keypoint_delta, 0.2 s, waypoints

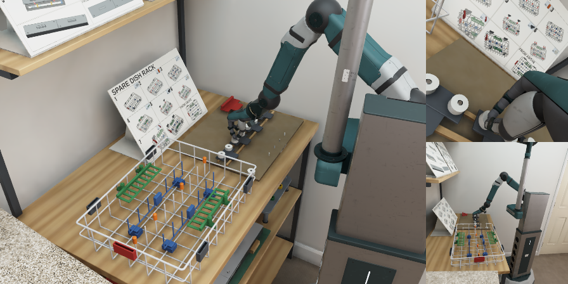R 87 946 1349, -4 100 3, -77 -5 64, 0, tips 15 38 124, 17 51 124, 6 43 70. Base. Camera 998, 0 58 81, 100 0 0

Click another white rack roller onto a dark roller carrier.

R499497500502500500502500500t501504499i500499500m500500498 B500500500
